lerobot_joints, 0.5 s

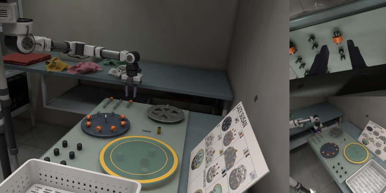R joints -37 78 88 88 101 91 -103, 798 -76 74, 0 0 -100, 79 -61 0, 37. Torso joints 638. Base. Camera 313 -1303 579, 40 84 -36, 91 -40 7
{"j1.pos": -36.7, "j2.pos": 78.4, "j3.pos": 88.3, "j4.pos": 87.8, "j5.pos": 101.5, "j6.pos": 91.1, "j7.pos": -103.1, "grip.pos": 34, "t1.pos": 638.4, "forward.pos": 0.0, "left.pos": 0.0, "turn_left.pos": 0.0}

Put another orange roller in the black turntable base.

{"j1.pos": -36.5, "j2.pos": 78.2, "j3.pos": 88.7, "j4.pos": 87.3, "j5.pos": 102.0, "j6.pos": 90.8, "j7.pos": -103.7, "grip.pos": 34, "t1.pos": 638.4, "forward.pos": 0.0, "left.pos": 0.0, "turn_left.pos": 0.0}
